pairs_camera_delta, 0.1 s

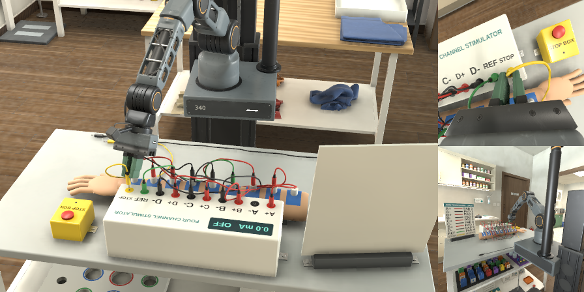R -222 67 1495, -18 98 5, -94 -19 29, 10. Base. Camera 1035, 0 -84 -54

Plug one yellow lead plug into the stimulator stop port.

position x=+0 y=+5 z=+3 grip=-10 | base forward=+0 left=+0 turn_left=+0.0
